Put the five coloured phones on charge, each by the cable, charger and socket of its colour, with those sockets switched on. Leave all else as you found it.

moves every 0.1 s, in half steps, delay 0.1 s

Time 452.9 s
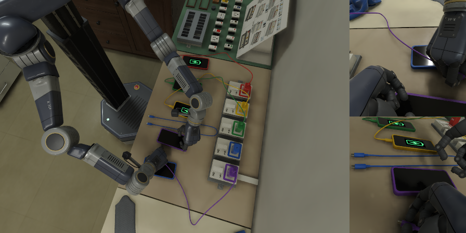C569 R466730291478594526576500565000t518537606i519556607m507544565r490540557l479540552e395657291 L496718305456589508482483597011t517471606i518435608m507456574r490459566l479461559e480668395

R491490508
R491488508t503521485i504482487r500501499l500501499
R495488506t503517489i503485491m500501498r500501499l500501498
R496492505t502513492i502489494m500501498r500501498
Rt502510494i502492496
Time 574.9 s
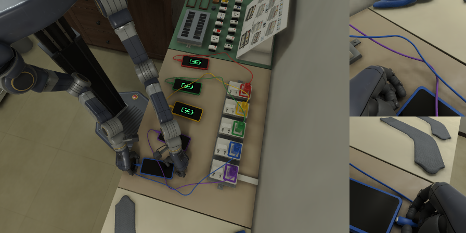C569 R446732278540592493482500402001t518534606i519558607m506544565r491541558l479540553e377694365 L486729272461589476425484564023t515480606i517428608m506456574r490460566l479461559e460684375

Rt499495500i499504500
Rt500494501i499506501m500500504r500500502l500500502 Lt494499502
Rt500495501i499506501m500500506
Rt500496501i499506501m500500506r499501505l501498503 Lt494498502
Rm500500505r499500504l501498503
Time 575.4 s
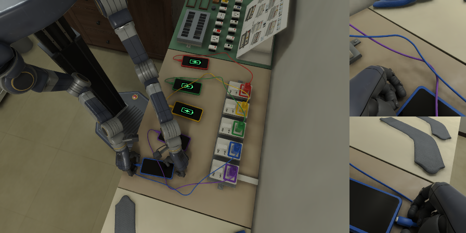C569 R446731278540592493482500402011t518528606i518565607m506544570r491540560l478540555e377694365 L486729272461589477425484564022t516480606i517428608m506456574r490460566l479461559e460684375

R500502500t500500501i500502501r499500505l500499504
Rt500505499i501495499m500500501r500500502l500501502 Lt495498502
R500502500t501512496i502488495m500500497r500500499l500501499
R498502501t501517492i503483491r500500497
R495500503t499498501i499503501m500500502r500500501l500500501 Lt495498502
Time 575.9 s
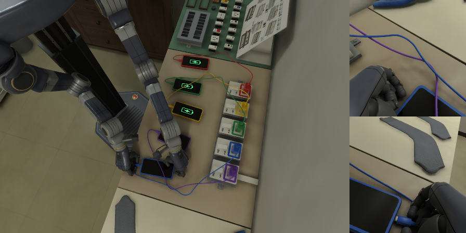C569 R446732278540592493482500402003t518534604i519559605m506543572r490540564l479539558e377694365 L486730272461589477425484564022t516479606i517428608m506456574r490460566l479461559e460685375

R492500503t499494502i499507503m500500502
R491500501t499497501i499501502m500500503
R491500501500502500500t501508497i502489496m500500498r500500499l500500499 Lt496497502
R491502501t502518492i504480490m500500497r500500497l501500497
Rt503521489i505480487 Lt496497502
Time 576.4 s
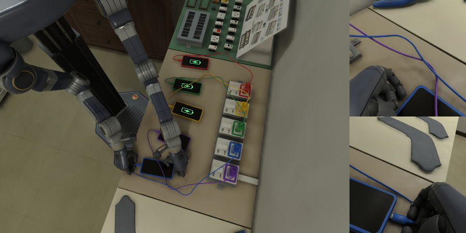C569 R444732279540592493481500402001t518535604i519557605m507543573r490540565l478539558e376693367 L486730272461589477425484564021t516479605i517428608m506456574r490460566l479461559e460685375

Rt502517491i503485491m500500497r500500497l501501497 Lt496497501
Rt502519489i504483490m500500497r500500497
Rt502520487i504481488m500500497l501501498
Rt502521486i504480487m500500497r500500497l500500498 Lt496498502
Rt502521485i504480486m500500497l500500498
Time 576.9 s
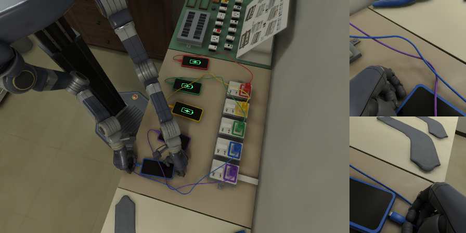C569 R443732279540591492481500402000t519539605i519554606m507543568r490540560l479540554e376693367 L486730273461589477425484564020t516478605i517428608m506456574r490460566l479461559e460685375

Rt502520487i504481487m500500497r500501497l500500498
Rt501517489i503483489m500500497r500501497l500501498
Rt501513492i503486492m500500497l500501498
Rt501511494i502489494m500501498r499501498
Rl500501499
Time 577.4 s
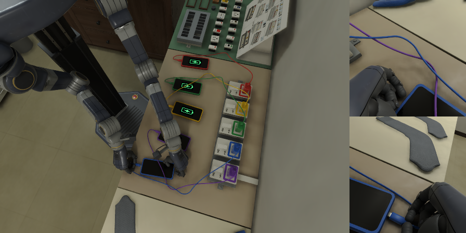C569 R443732279540592492481500402000t518538606i519553607m507544563r490541556l478541551e376693367 L486730273461589477425484564020t516477605i517428608m506456574r490460566l479461559e460685376

Rt501512493i503488493m500502499r499502499
Rt501515491i503485491m500501500 Lt496499503
Rt502517489i504483489r500501500
Rt502519487i504481487
Rt503522484i505480484
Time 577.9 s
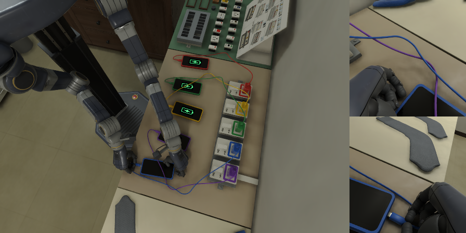C569 R443731279540592492481500402000t518538606i519553608m507545562r490543556l478542550e376693367 L486730273461589477425484564020t516477605i517428608m506456574r490460566l479461559e460685376

Rt503524482i505478482
R502502499501496502500 Lt496500503
R502502499499492503500
R503500498501490504500
R502500496501488504500
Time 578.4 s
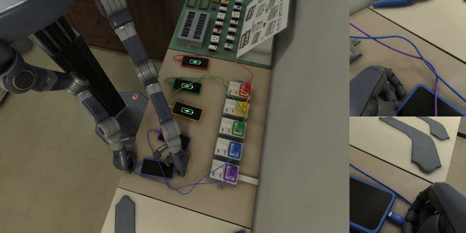C569 R443731279538592494484500401000t518538606i519553608m507545562r490543556l478542550e375694366 L486730273461589477425484564020t517478605i517428608m506456574r490460566l479461559e460685376

R503500498501490502500
R506500498501492502500
R506500498500496500500 L497524507
R507500500499498498500
R507500500 L495524506
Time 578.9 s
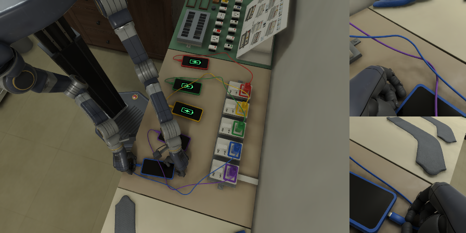C569 R443731278537593496490500400000t518539606i519553608m507545562r490543556l478542550e374695363 L486730273461589477425484564020t516477605i517428608m506456574r490460566l479461559e460685376

R507500500501500502500
R508500502502500503500 L493526507t497502504
L492526506t497503504
L490526507
Lt498505505
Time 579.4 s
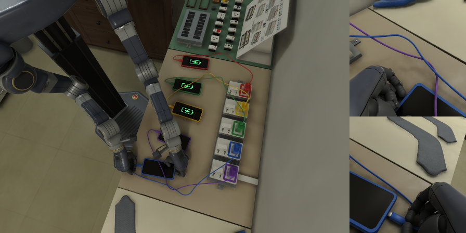C569 R444731278536593497490500400000t518539606i519553608m507545562r490543556l478542550e374695363 L486730272461589476425484564018t515475604i517428608m506456574r490460566l479461559e460685376

R506500501499498498500
Lt499506506
Lt499507506
Lt499508506
hold
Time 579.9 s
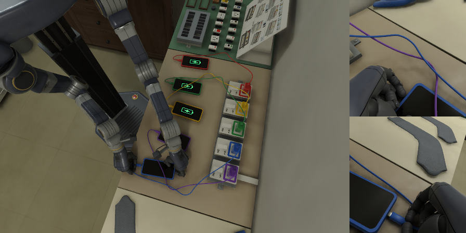C569 R444731278536593497490500400000t518539606i519553608m507545562r490543556l478542550e374695363 L486730273461589476425484564018t516475604i517428608m506456574r490460566l479461559e460685376

Lt499509506
Lt500509505
R508500502501500502500
R510498500 Lt499508505
R511498502499496503500 Lt498508504
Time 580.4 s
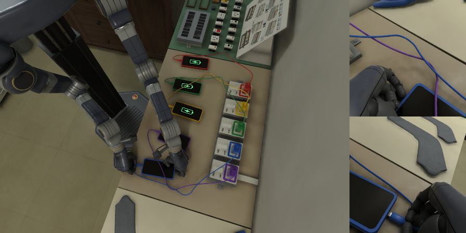C569 R444731278535593497490500401000t518539606i519553608m507545562r490543556l478542550e374695363 L486730272461589476425484564021t518478606i517428608m506456574r490460566l479461559e460685376

R511500502498496501500
R511498502500498500500 L488528508t496505503
R511498502501500502500e505502489 L487528509
R511498502502500503500 Lt495502502
R509498503504500502500 L486528507t495501501i501504498
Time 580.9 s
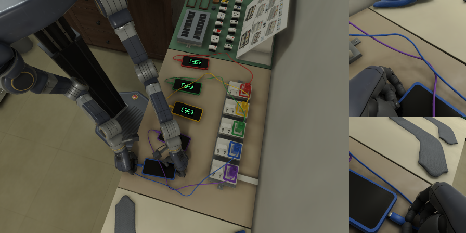C569 R445731278533594497491500400000t518539606i519553608m507545562r490543556l478542550e375696361 L486730272461589476425484564027t519482607i516425609m506456574r490460566l479461559e460685376

R508498502502500499500 Lt495500501i501505498
R508500502498498497500 Lt495499500i501507498
Lt495498500
R507498503 L487528509i501509498
hold
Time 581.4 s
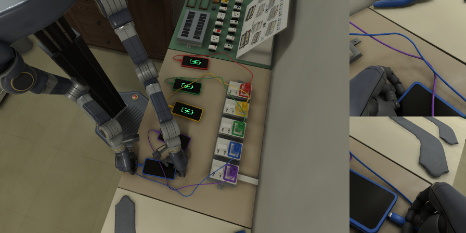C569 R445731278533594497491500400000t518539606i519553608m507545562r490543556l478542550e375696360 L486730272461589476425484564027t518481606i516423608m506456574r490460566l479461559e460685376

Li502510497
Li502511497
Li502512497
Li502513497
R509498503500502500500
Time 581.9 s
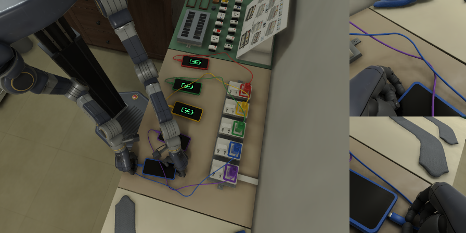C569 R445731278533594497491500400000t518539606i519553608m507545562r490543556l478542550e375696360 L486730272461589476425484564027t518481606i516424608m506456574r490460566l479461559e460685376

R512498504500504500500 Li502514496
R513498505 Li502515496
R515498504499500498500
R518498505499500498500 L484528509i503516495
R518498505502500499500 Li503517495
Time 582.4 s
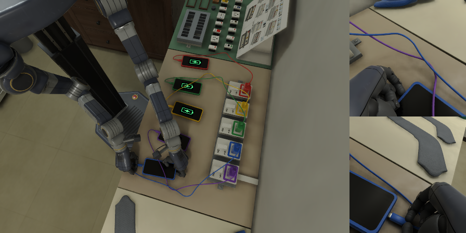C569 R446731278532595496488500401000t517539606i519553608m507545562r490543556l478542550e376695361 L486730272461589476424485564027t518481606i516424608m506456574r490460566l479461559e460685376

R518498505503500501500 Li503518494
R515496504503500501500
Lt497499501i504519494
R515496504498498497500 Li503519493
hold
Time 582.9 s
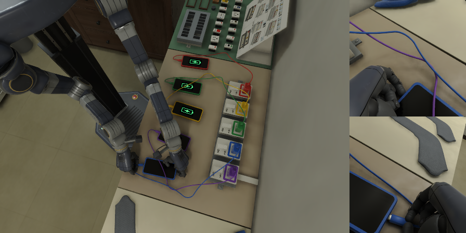C569 R446731278531595497487502401000t517539606i519553608m507545562r490543556l478542550e379695361 L487730272462589476424485563025t518480606i516425609m506456574r490460566l479461559e460685376

Li503519492
Li504520492
Li504520491
Li504521491
hold
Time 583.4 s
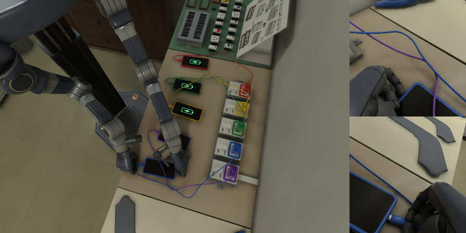C569 R446731278531595497487501401000t517539606i519553608m507545562r490543556l478542550e378695361 L487730272462589476424485563025t518480606i516425609m506456574r490460566l479461559e460685376

Li504522490
R515496507499502496500
R513496508498506497500
R513496508499510498500 Lt498499501i505522489
R511498509499514498500
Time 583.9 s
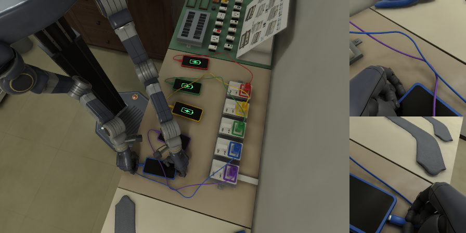C569 R446731278532595495482501402000t517539606i519553608m507545562r490543556l478542550e379694363 L487730272461589476424484563025t518481606i516426608m506456574r490460566l479461559e460685376

R511498509499516498500 Li504522489
R511496509499514498500 Li503522489
R513496505499510498500
R515496504
R517496503498502497500 Lt496499501
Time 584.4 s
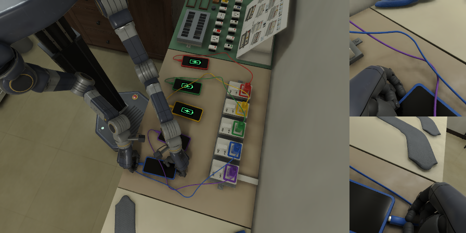C569 R446731279531595491470500404000t516539606i519553608m507545562r490543556l478542550e382692366 L487730272461589476424484563023t519480606i517428607m506456574r490460566l479461559e460685376

hold
R517496503
R518496502502500499500 Lt496500501
Li504520490
Lt495500501
